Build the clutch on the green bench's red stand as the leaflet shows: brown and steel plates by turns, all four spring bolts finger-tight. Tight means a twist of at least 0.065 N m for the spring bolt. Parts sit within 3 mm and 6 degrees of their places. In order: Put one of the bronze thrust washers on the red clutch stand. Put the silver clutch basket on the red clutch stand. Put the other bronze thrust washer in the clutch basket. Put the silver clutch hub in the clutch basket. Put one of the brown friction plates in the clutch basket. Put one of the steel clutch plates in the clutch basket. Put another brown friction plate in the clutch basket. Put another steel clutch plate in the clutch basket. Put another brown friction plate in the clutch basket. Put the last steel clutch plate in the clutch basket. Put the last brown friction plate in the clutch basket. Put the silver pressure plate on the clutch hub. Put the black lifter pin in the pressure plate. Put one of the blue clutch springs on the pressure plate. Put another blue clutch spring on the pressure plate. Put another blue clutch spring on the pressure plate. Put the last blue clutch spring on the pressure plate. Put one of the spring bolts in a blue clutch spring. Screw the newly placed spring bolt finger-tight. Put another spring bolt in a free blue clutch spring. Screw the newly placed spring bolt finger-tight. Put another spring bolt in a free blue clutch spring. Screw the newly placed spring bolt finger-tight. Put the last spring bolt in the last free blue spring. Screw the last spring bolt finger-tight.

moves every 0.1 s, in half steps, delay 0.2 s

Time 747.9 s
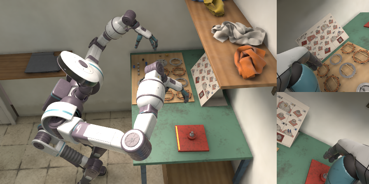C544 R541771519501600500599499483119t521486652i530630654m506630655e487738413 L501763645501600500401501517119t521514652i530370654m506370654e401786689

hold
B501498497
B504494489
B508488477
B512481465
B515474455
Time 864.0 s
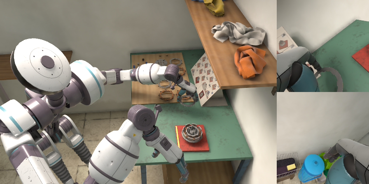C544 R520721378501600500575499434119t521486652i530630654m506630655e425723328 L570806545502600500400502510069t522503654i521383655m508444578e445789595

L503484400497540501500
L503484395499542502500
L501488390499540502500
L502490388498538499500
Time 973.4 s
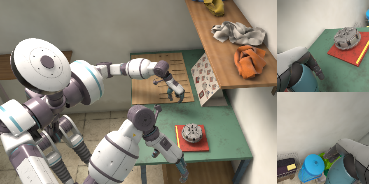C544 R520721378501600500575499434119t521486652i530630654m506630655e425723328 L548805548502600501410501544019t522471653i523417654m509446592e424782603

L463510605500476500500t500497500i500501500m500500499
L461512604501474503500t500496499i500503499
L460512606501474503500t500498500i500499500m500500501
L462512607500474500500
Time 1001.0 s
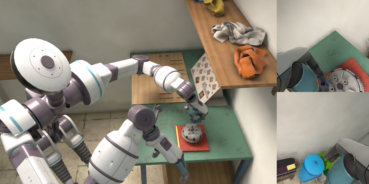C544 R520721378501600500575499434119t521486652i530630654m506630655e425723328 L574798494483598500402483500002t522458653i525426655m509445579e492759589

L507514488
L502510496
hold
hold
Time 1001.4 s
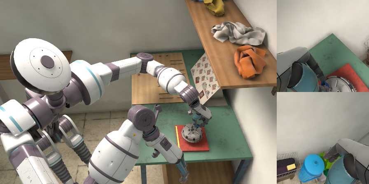C544 R520721378501600500575499434119t521486652i530630654m506630655e425723328 L577801489483599500401483500002t522458653i525426655m509445579e497755586

hold
hold
L500502500501500498500
L498506499
L496506500501502498500
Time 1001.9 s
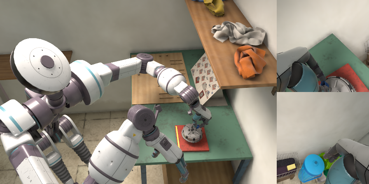C544 R520721378501600500575499434119t521486652i530630654m506630655e425723328 L577801488483599499401483500002t522458653i525426655m509445579e497756586

L496504500
L496502500501500498500
L494502499
L493504501499500493500
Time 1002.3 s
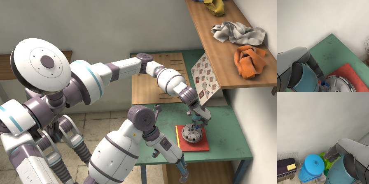C544 R520721378501600500575499434119t521486652i530630654m506630655e425723328 L576802488484599500401484501002t522458653i525426655m509445579e497756587

L493504501499500484500
L491510500500500478500
L491512500501500476500
L493514501499500477500
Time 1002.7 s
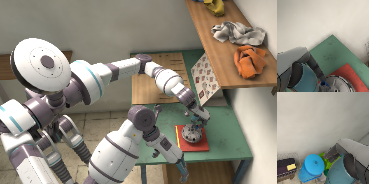C544 R520721378501600500575499434119t521486652i530630654m506630655e425723328 L576803488490599499401490501002t523458653i525426654m509445579e494758588

L497512501499500484500
L498512499
L500506500
hold
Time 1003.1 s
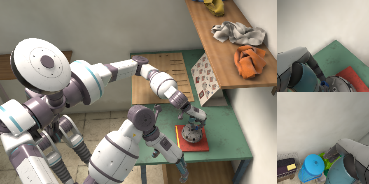C544 R520721378501600500575499434119t521486652i530630654m506630655e425723328 L575805488505600499400505501002t523457653i525426655m509445579e488764590

hold
hold
Lt500494498i500506498
Lt500498500i500502500
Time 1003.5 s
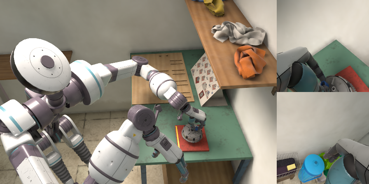C544 R520721378501600500575499434119t521486652i530630654m506630655e425723328 L575806488505600499400505501002t523457653i525426655m509445579e488764590

Lt500501500i500499500
hold
Lt500501500i500499500
Lt500501500i500499500
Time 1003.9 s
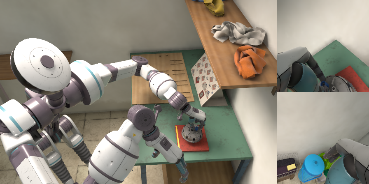C544 R520721378501600500575499434119t521486652i530630654m506630655e425723328 L575806488505600500400505501004t522459653i524425655m509445579e488764590

Lt500503500i500497500
Lt501504500i500496500
Lt500504500m500501503
Li499498500m500500507
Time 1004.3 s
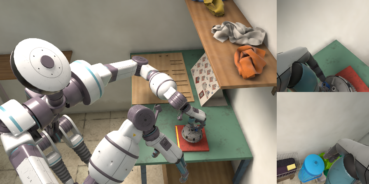C544 R520721378501600500575499434119t521486652i530630654m506630655e425723328 L575806488505600500400505501007t522461653i524423655m509445579e488764590

Lt499502500m500499509
Lm500500508
Lm500500503
L500498500i500499500m499500503
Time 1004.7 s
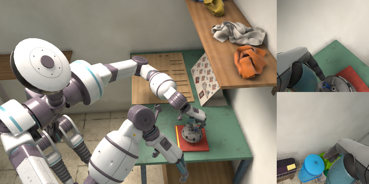C544 R520721378501600500575499434119t521486652i530630654m506630655e425723328 L575806488505600500400505501011t522464653i523420655m509445586e488764590

L500496500m499500503
L500492500
L500484500m500500502
L500474500m500500502
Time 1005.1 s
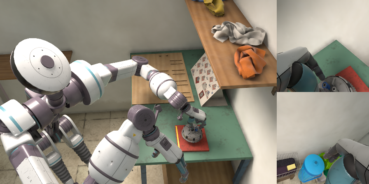C544 R520721378501600500575499434119t521486652i530630654m506630655e425723328 L575805488505600500400505501012t522465653i523419655m508445591e488764590

L501464503
L501456507e506482505
L501456512e503482508
L500474509
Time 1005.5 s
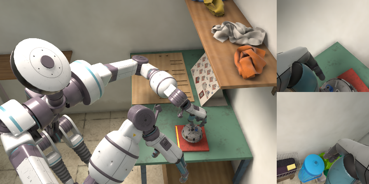C544 R520721378501600500575499434119t521486652i530630654m506630655e425723328 L575799489506600499400506501012t522465653i523419655m508445593e489763590

L500490504
hold
hold
L497502510t499502500i499499500
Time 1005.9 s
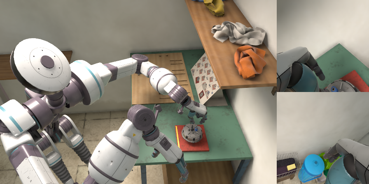C544 R520721378501600500575499434119t521486652i530630654m506630655e425723328 L575795490505600500400505501012t522465653i523419655m508445593e489761591

L491504522
L482506543t500501500
L474508559500498500500
L465512579500494500500
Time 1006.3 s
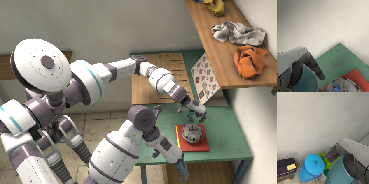C544 R520721378501600500575499434119t521486652i530630654m506630655e425723328 L574795493505600500400505501014t521466653i523418655m508445593e487762592

L461514592502492501500
L459516600501492503500e397542527
L458516602501492503500e396534527
L456516601502490501500e393530523
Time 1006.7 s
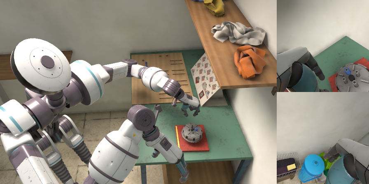C544 R520721378501600500575499434119t521486652i530630654m506630655e425723328 L567797510505600499400505497014t521466653i523418655m508445593e470773597

L456514601502490501500e396526518
L456514601502490501500e398520514
L458516602501488503500e400518511
L458516602501488503500e403510508
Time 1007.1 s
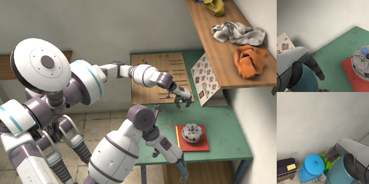C544 R520721378501600500575499434119t521486652i530630654m506630655e425723328 L558800530505600500401505491014t521466653i523418655m508445593e448779601

L457516604501488503500e404506506
L455516603502488501500e409504502
L456514601502488501500e411502501
L456514601502488501500e415498498
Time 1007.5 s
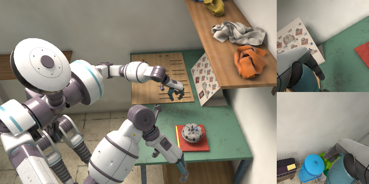C544 R520721378501600500575499434119t521486652i530630654m506630655e425723328 L549804551504600500402504483014t521466653i523418655m508445593e427782603

L458516602499486502500e420496497
L458516602499486502500
L458516602501486503500
L456514601502488501500
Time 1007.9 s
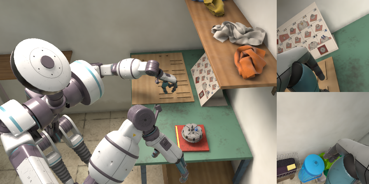C544 R520721378501600500575499434119t521486652i530630654m506630655e425723328 L540807572503600500404503474014t521466653i523418655m508445593e409782602

L456514601502488501500
L455514603502488501500
L458516602499488502500
L458516602499488502500
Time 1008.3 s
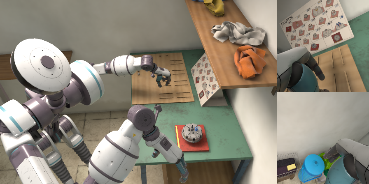C544 R520721378501600500575499434119t521486652i530630654m506630655e425723328 L532810593502600500406502465014t521466653i523418655m508445593e396781601

L458514602500488500500
L455514603502488501500
L456514601502488501500
L456514601502490501500
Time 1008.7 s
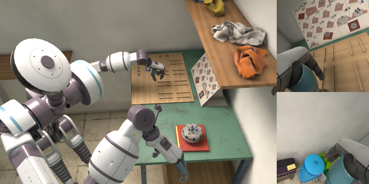C544 R520721378501600500575499434119t521486652i530630654m506630655e425723328 L523813614501600500409501458014t521466653i523418655m508445593e386779599

L457516599500490500500
L456516601500490500500
L457514599502492501500
L461512592502494501500
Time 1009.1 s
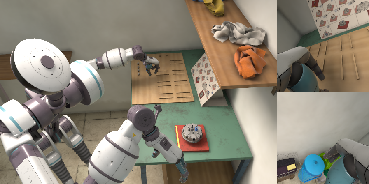C544 R520721378501600500575499434119t521486652i530630654m506630655e425723328 L514816635501600499413500451014t521466653i523418655m508445593e380776598

L465512583502494501500
L469510572
L475508561
L479506548
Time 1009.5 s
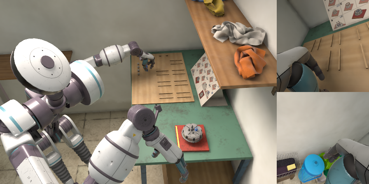C544 R520721378501600500575499434119t521486652i530630654m506630655e425723328 L506819653500600500415500447014t521466653i523418655m508445593e377773599

L484506539
L488504527
L492502519
L495500509500500500500
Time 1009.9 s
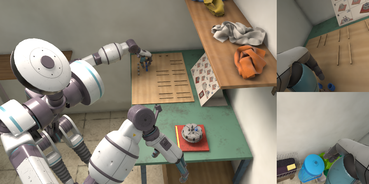C544 R520721378501600500575499434119t521486652i530630654m506630655e425723328 L502820663500600500415500447014t521466653i523418655m508445593e377771600

hold
L500500500
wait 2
L504504493
L507508488
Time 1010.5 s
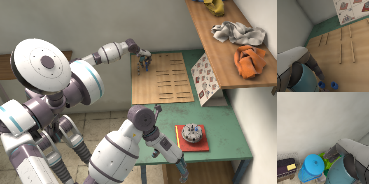C544 R520721378501600500575499434119t521486652i530630654m506630655e425723328 L501820665500600500415500447014t521466653i523418655m508445593e377771600

L510514485499500497500
L510518485
L507522488
L505522491
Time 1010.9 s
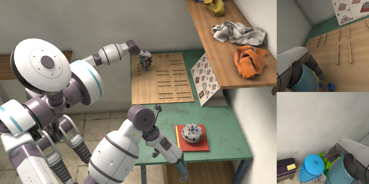C544 R520721378501600500575499434119t521486652i530630654m506630655e425723328 L503822662501600500415501447014t521466653i523418655m508445593e377772600

L503518495
L501514498
L500508500
L499506502
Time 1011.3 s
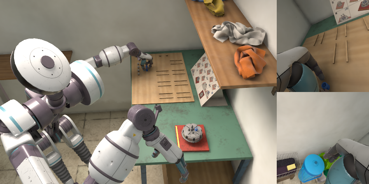C544 R520721378501600500575499434119t521486652i530630654m506630655e425723328 L504826660501600500415501447014t521466653i523418655m508445593e378775598

hold
Lt500496500i501504500
Lt500492500i501507500
Lt500495500i501507500
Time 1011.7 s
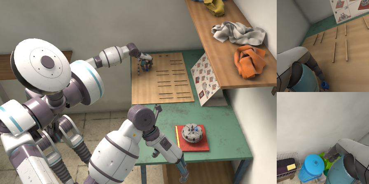C544 R520721378501600500575499434119t521486652i530630654m506630655e425723328 L504827661501600500415501447014t521466653i523418655m508445593e378775598

Lt500495500i501505500
Lt500495500i501505500
Li500504500
Lt500498499i500503499m500501499
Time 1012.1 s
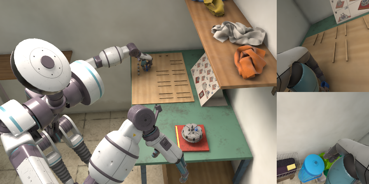C544 R520721378501600500575499434119t521486652i530630654m506630655e425723328 L504827661501600500415501447004t522460654i524425655m508445593e378775598

Lt500495498i500506498m500501497
Lt500493497i501508497m500501496
Lt501492497m500500496
L500498500t501492497i501508497m501500496
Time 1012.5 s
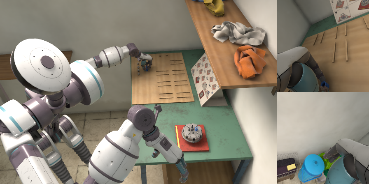C544 R520721378501600500575499434119t521486652i530630654m506630655e425723328 L504827661501600500415501447002t521459653i524426655m508446591e378775598

L501496498t501490498i501509498m501500496
L501488498m500500496
L500478500t501491498m500500496
L499464502
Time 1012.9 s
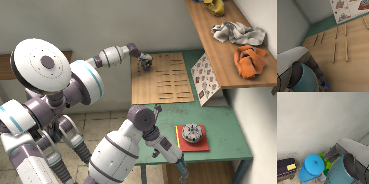C544 R520721378501600500575499434119t521486652i530630654m506630655e425723328 L504827660501600500415501447001t521458653i524427655m509446586e378775598

L500448500i502510497m500500496
L501452498
L502472501
Lm500499498
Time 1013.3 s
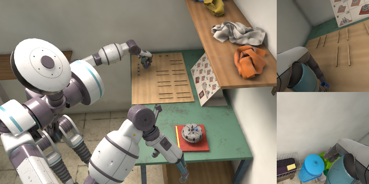C544 R520721378501600500575499434119t521486652i530630654m506630655e425723328 L504818660501600500415501447001t521458653i524427655m509446582e377772600

L500502500
hold
L501500494
L506498485
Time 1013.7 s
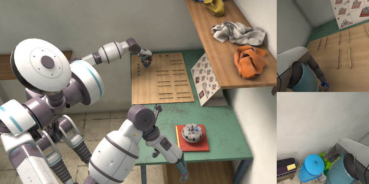C544 R520721378501600500575499434119t521486652i530630654m506630655e425723328 L504817661501600500415501447002t521458653i524427655m509445579e377770600

L514496469
L522494450500502500500
L530490430499504502500
L537488413499506502500
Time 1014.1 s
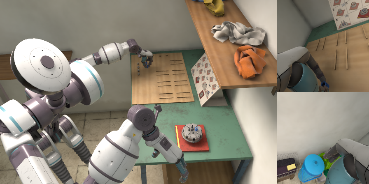C544 R520721378501600500575499434119t521486652i530630654m506630655e425723328 L506816656501600500415501447002t521458653i524427655m509445579e377771600

L540488402498508504500
L542488398498510504500
L543486396498510504500
L543488396498510504500
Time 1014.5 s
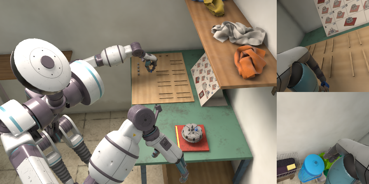C544 R520721378501600500575499434119t521486652i530630654m506630655e425723328 L513814638500600499413499451002t521458653i524427655m509445579e378772600

L545486397496512503500
L545488397496512503500
L545486397495512504500
L544486394497512505500
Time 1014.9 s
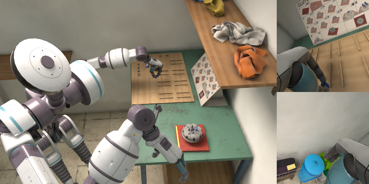C544 R520721378501600500575499434119t521486652i530630654m506630655e425723328 L522811617498600498409497458002t521458653i524427655m509445579e384773602

L543486396497514505500
L543488396498514504500
L545486397496514503500
L546486395496512503500
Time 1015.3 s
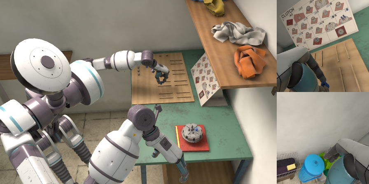C544 R520721378501600500575499434119t521486652i530630654m506630655e425723328 L530808596494600497406494466002t521458653i524427655m509445579e395774605

L544486394497512505500
L543488396497514505500
L543486396497514505500
L543488396496514503500
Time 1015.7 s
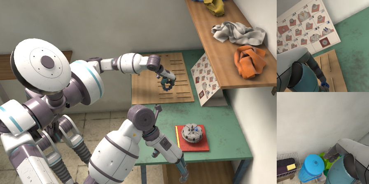C544 R520721378501600500575499434119t521486652i530630654m506630655e425723328 L539805574491600497404491475002t521458653i524427655m509445579e410774607

L544486394496512503500t502491498e596486503
L544486394498512504500e598482502
L546486395498512504500e603478498
L545488397498512504500e604478491
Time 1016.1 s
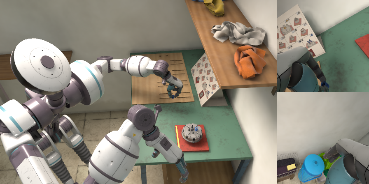C544 R520721378501600500575499434119t521486652i530630654m506630655e425723328 L547803553488599496402488484002t522458653i524427655m509445579e428773608

L543486396496512503500e603474489
L543486396496512503500e605468485
L543488396496510503500e608462480
L544488394497508501500e608456475
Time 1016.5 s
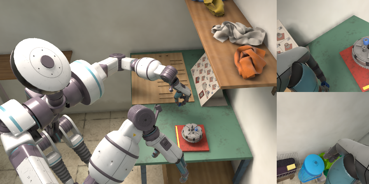C544 R520721378501600500575499434119t521486652i530630654m506630655e425723328 L556800531485599496401485493002t522458653i524427655m509445579e450767607

L541492400497508501500e602448474
L538494407497508501500
L534498418
L528502429
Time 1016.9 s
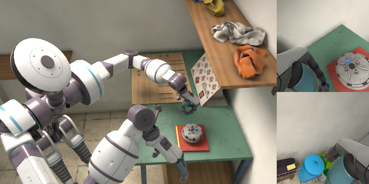C544 R520721378501600500575499434119t521486652i530630654m506630655e425723328 L565798511483599497401483499002t522458653i524427655m509445579e473758603

L524504442
L519508456
L511512470
L507514483
